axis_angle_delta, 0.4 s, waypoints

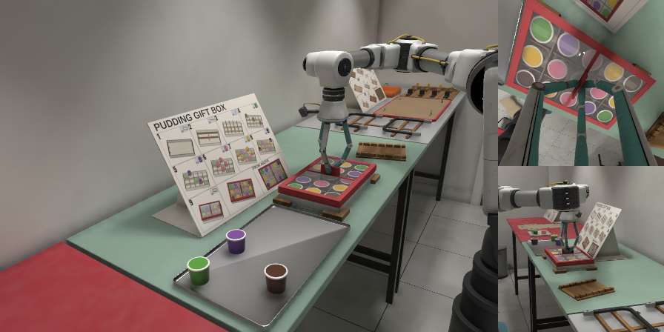R 446 -156 69, 0 1 -100, -8 -100 -1, 4, tips 0 -10 199, 5 5 200, -5 5 199. Base. Camera 117 819 482, 49 -79 -37, -86 -52 -4

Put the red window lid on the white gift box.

position: -0.1 0.0 1.6; gripper: 3.2; thumb: 0.0 -1.5 0.0; index: 1.6 0.7 -0.1; middle: -1.5 0.7 -0.1
